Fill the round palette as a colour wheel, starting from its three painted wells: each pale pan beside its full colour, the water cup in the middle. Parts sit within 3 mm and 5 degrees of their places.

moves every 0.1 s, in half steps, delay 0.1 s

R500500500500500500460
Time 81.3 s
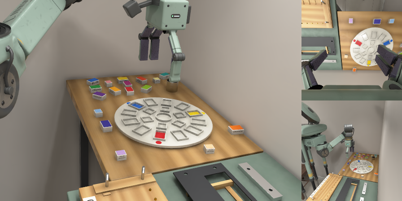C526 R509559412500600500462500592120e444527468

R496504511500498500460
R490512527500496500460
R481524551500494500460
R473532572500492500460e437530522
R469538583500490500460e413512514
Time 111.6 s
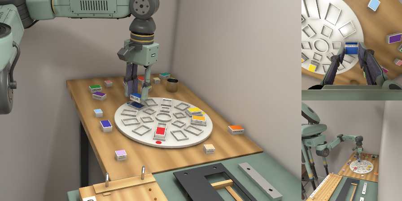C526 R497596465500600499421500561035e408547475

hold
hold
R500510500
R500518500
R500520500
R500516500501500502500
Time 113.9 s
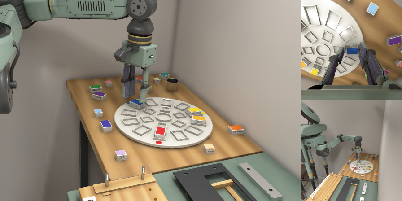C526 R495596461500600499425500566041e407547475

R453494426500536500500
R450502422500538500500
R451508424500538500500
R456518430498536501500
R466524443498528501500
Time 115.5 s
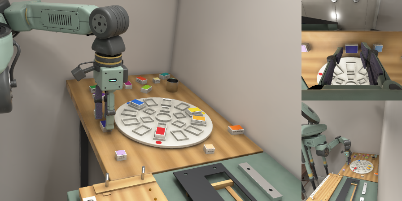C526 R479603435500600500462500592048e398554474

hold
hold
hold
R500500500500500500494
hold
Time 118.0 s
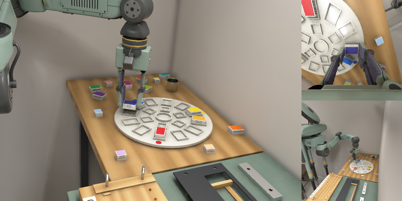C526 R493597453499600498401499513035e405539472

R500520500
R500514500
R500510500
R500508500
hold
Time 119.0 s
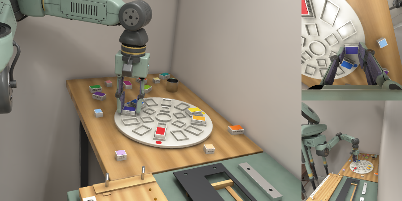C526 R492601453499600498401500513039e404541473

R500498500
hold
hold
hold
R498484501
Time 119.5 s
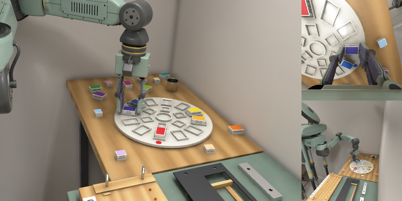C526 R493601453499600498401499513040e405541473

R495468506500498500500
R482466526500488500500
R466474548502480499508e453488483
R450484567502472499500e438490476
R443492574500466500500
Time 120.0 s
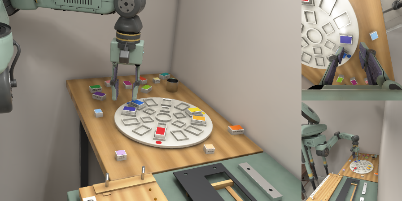C526 R487594460500600499400500502043e399538470

R438498581500462500500
R439502582500462500500
R439506582501464502500
R439510580501466502500
R447518569503470500500
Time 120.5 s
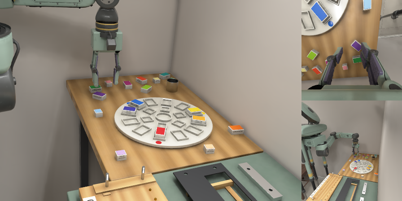C526 R471594482500600499405500468048e383539464

R456524558503474500500
R478522534503484500500
R492516513
R500508503
hold
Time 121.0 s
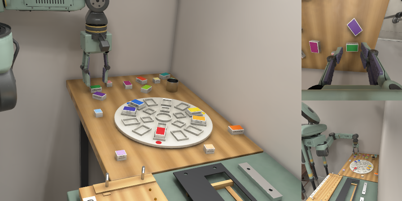C526 R463600493500600500412500453048e378542462

hold
R499510498
R497520500
R497522500
R499516498500500500484
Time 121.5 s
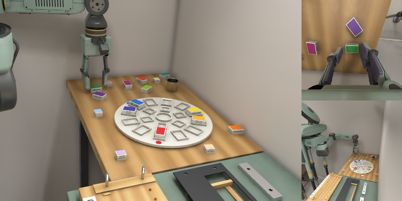C526 R462602493500600500411500454048e377543462

R500510500
R500506500
hold
R500500500500500500494
hold
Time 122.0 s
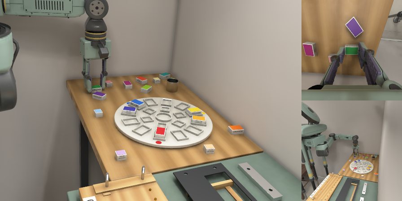C526 R462604493500600500411500454036e377545462

hold
R500474500
R503448498500498500500
R521446492500490500500
R545456487498480501500
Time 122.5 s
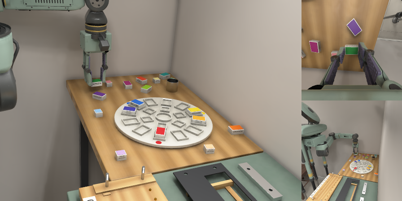C526 R463597492501600500412501452035e377542461

R571472478498466501500
R590486471500456500500
R598496468502454499500
R599500466500454497500e581502532
R602500467500452497500e587508530
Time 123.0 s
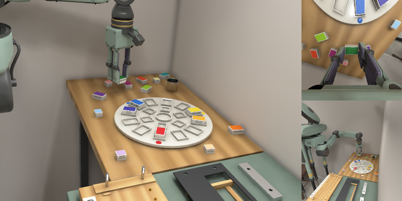C526 R485592485500600500435500424035e394534467

R599502469500452497500
R599502466500452497500
R597506466500454497500e589516516
R586514471502458499500e583528515
R569522479500466500500e568516507
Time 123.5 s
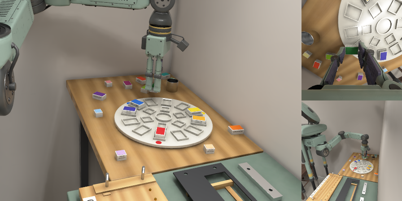C526 R512593476501600500474500403035e419535473

R540518488499480498500
R516512495500492497500
R503506500
hold
hold
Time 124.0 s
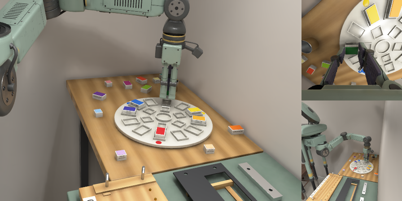C526 R520597474501600501487501401035e429537474

R497510500
R497520500
R498520501497498500500
R500516500
R500512500500500500500
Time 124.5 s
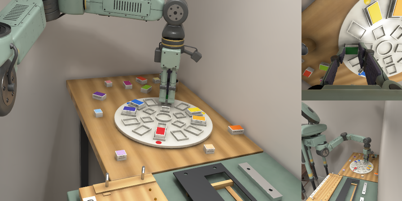C526 R520600474502600499487500401035e428539475

R500508500
hold
hold
R500500500500500500510
R500500500500500500505
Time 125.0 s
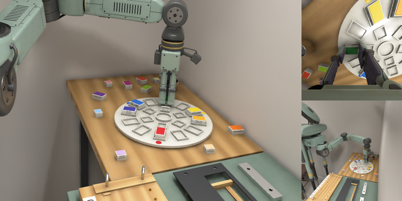C526 R520602474502600500487500401036e428540475

hold
hold
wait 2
R498484501
R496468505500502500500
R487466522500508500500
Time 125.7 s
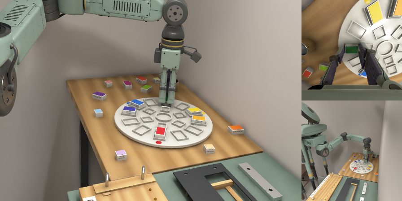C526 R520599474502600500487500401040e428539475

R475474541500516500508
R466484558501520502500
R461494566501524502500
R459502570500526503500
R459508570500526503500
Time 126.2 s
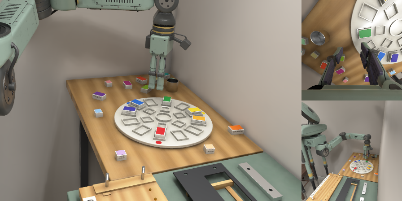C526 R511594487501600500470500405048e422539475

R465518561500522500500
R471524549500518500500
R483522527501510502500
R494516509
hold
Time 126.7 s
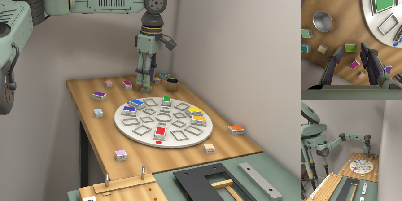C526 R504599500500600499455499411048e417543476

R500502500502500499500
hold
hold
R500508500
R500518500
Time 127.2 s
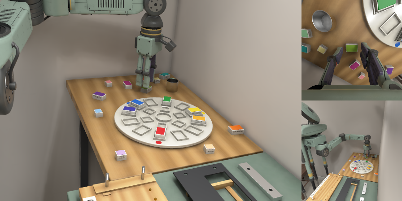C526 R504600500500600500455500411048e417544476

R500520500
R500516500500500500484
R500510500
R500506500
hold
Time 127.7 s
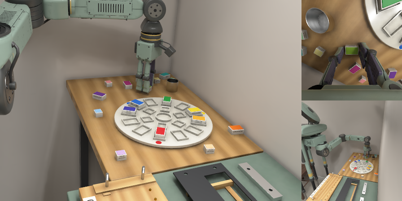C526 R504604500500600500455500411040e417546476

hold
R500500500500500500494
hold
hold
R500474500
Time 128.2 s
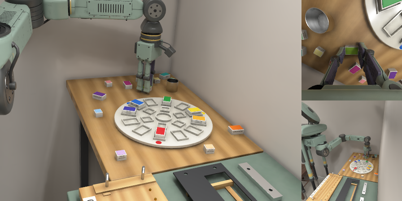C526 R504604500500600500455500411035e417546476

R502450499
R512446486500504500500
R526458468500506500500
R542474452500508500500
R552486439500510500500
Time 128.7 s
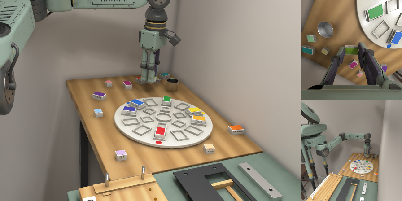C526 R508593496500600500452501412035e419541475

R560496433500512500500
R560500433499510498500
R559504432499510498500
R559508432499512498500
R552514442500510500500
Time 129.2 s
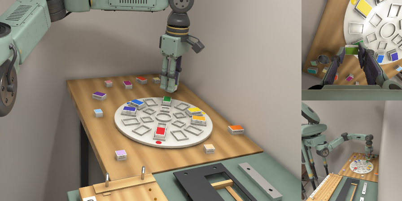C526 R524593477501600500443501418035e432539474

R543518454499508498500
R526516471
R509512488
R502506499500500500500
hold
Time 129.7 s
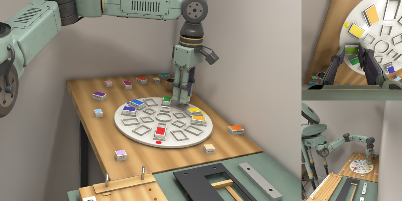C526 R532597469501600500440501420035e441541474

hold
hold
R498508501
R498518501
R498520501
R500514500
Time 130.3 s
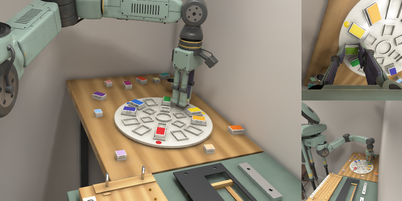C526 R531599469501600500440500420035e441542474

R500510500
R500508500
hold
hold
hold
R500500500500502500510
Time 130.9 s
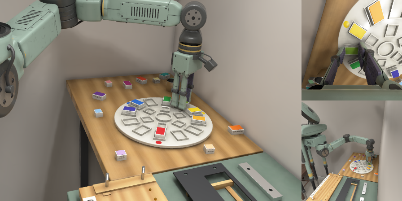C526 R531601469501600500440500420035e440543474

R500498500500500500505
hold
hold
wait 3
R498484501500502500500
R494468505
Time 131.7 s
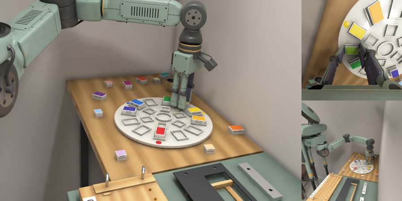C526 R531601469501600500440500420040e440543474

R477466519500508500500
R459474535500516500496
R442484550500522500500
R433492557500526500500
R428498561498528501500
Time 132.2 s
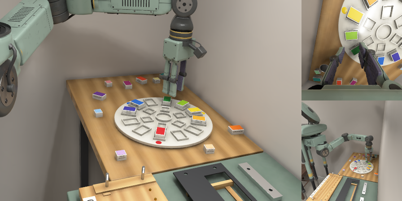C526 R523594476501600500431501428036e432541475

R426500562500528503500
R426500562501528502500
R430502559501528502500
R429506562501528502500
R429510562501526502500
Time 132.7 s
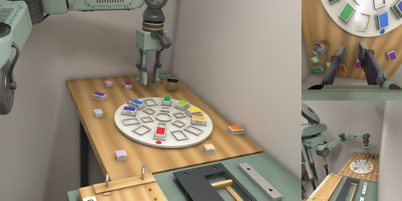C526 R503594493501600500414500449036e415543475

R436518555500524500500
R448524544500520500500
R469524525501512502500
R489518508
R498510501
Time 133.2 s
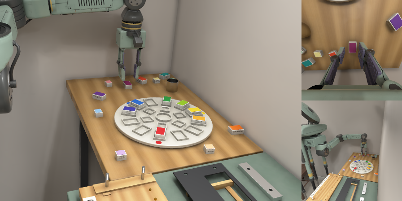C526 R488599506500600500406500466036e404548474

hold
hold
hold
R500510500
R500518500
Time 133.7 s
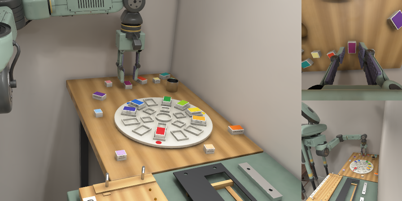C526 R488600506500600500406500467036e404548474

R500520500
R499516498500500500484
R499510498
R500504500
hold
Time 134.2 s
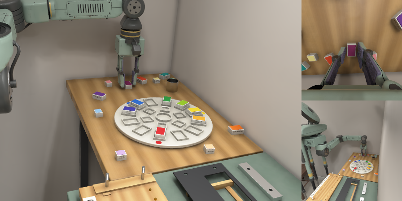C526 R488604506500600500406500467028e403550475

hold
R500502500500500500494
hold
hold
R500474500
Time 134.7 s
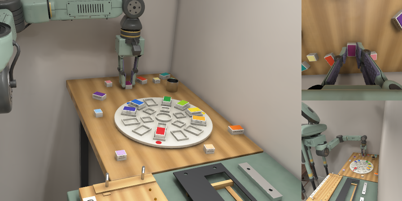C526 R488604506500600500406500467023e403550475

R500448497
R505444479500508500500
R509456458500516500500
R512474436500526500500
R514486418500532500500
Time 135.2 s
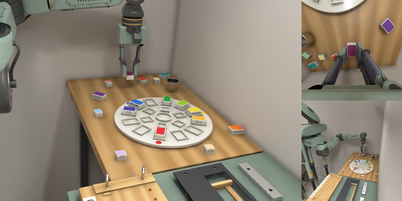C526 R489593499500600501403500474023e403545474

R517494408497534500500
R519500404497536500500
R517502405498536501500
R517500405498536501500
R519500404497536500500
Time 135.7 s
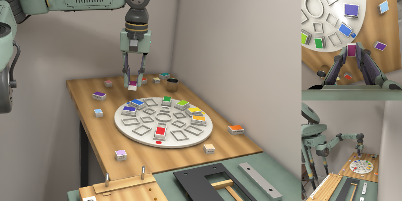C526 R494592474500600501400500508023e404544473

R519500404497536500500
R518500403498538501500
R518500407498536501500
R518504407497536500500
R517508408497534500500
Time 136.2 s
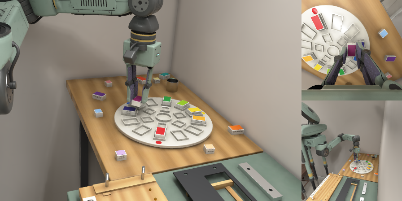C526 R499592448500600500409500541023e412544475

R515516419498530501500
R512520436498524501500
R508520460499516498500
R504514485
R500508497
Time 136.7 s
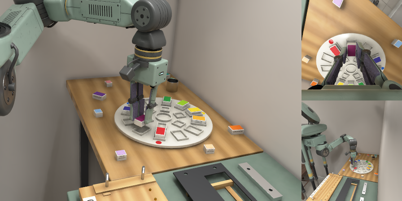C526 R502596431500600500421500561023e424545476

R500502500498500501500
hold
hold
R500510500
R502518499
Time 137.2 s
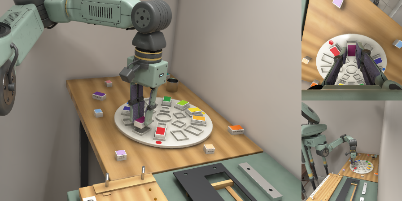C526 R502597431499600499421500561023e424545476

R503518500
R501514502
R500510500
R500508500
hold
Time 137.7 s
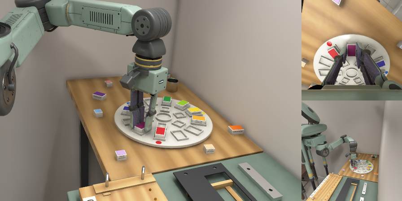C526 R502601431499600499420500561023e425547477

hold
R500500500498500501510
R500500500498500501505
hold
hold
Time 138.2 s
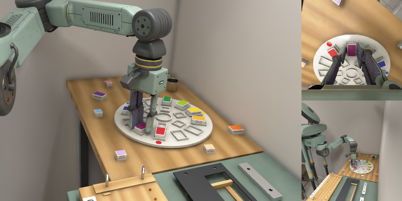C526 R502601431499600498421500561029e425548477

hold
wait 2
R500482500
R508466501503502500500
R534466505506510498500
R562474509509518498508
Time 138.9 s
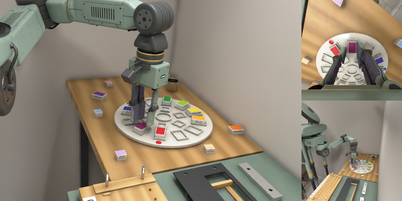C526 R504597431499600500421499562029e426546476

R585484514510526497500
R599492516512530496500
R605498517514530495500
R607500518514532492500
R603502516513532490500
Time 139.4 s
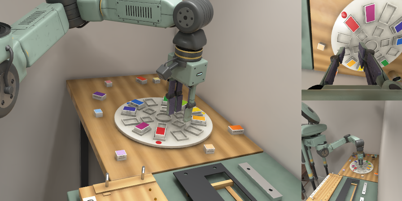C526 R528593435503599510440494579037e446542473

R605502517514532489500
R603504518514530489500
R603510518512530489500
R589518516510528490500
R572524514508522491500
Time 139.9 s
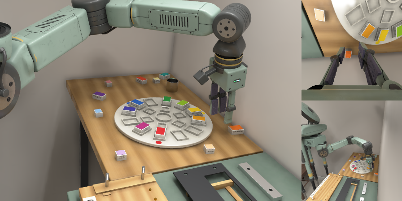C526 R556595439514597518464488593037e464543466

R543522508505514494500
R517516503
R504508502
hold
hold
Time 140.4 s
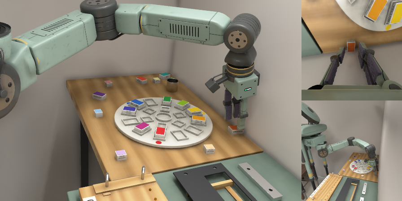C526 R564599441519596520472486595037e470546464

hold
R498512501
R497522500
R500522500
R500516500500500500484
R500510500
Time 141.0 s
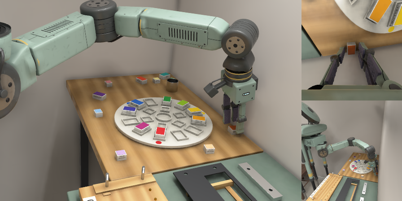C526 R564602441519596520472486595037e469548465

hold
R500502500
R500500500500500500493
hold
hold
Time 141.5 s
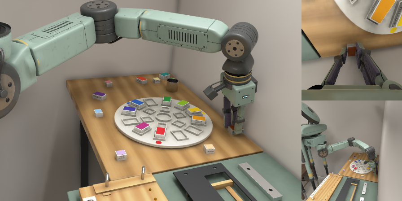C526 R564604441519596520472486595024e469548465

R499476498
R499452498500498500500
R493446498500488500500
R486458495500474500500
R480474493500456500500
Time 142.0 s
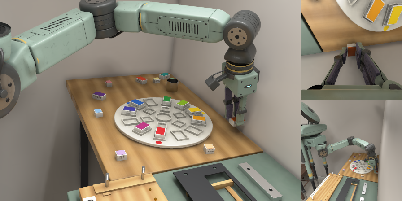C526 R563596441519596520468486594023e469544464

R474486492500442500500
R473496490501438502500
R477500492501438502500
R478502494500436500500
R478500494498436501500
